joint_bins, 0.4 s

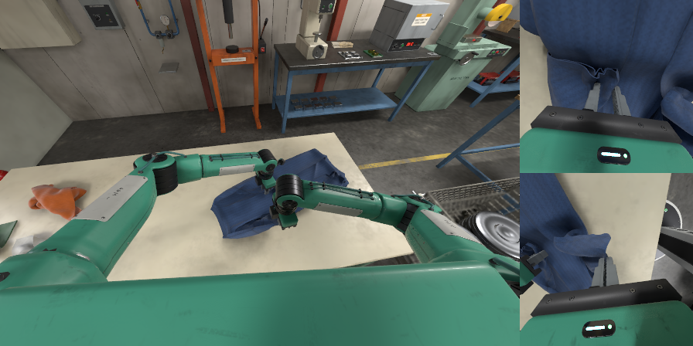R joints 45 33 -73 127 53 -103 162, 379 -95 934, 1 1 -100, -98 -20 -1, 3. L joints 68 5 -100 69 73 -71 1, 588 -53 825, -1 -1 -100, -92 -39 1, 24. Torso joints 755. Base. Head -3 52. Camera 131 -5 1539, 62 -3 -79, -5 -100 0

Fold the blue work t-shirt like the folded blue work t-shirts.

128 128 128 128 128 128 128 7 128 128 128 127 128 128 127 43 128 128 128 128 128 128
